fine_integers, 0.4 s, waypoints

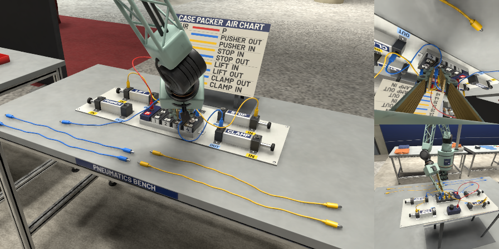R 963 -344 90, 64 30 -71, -42 91 0, 21. Camera 128 -725 567, 80 34 -49, 41 -91 3
96272,-34352,8994,-5068,23110,2098,2115

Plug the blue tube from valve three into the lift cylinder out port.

91380,-35342,14203,-3759,24218,2530,2116
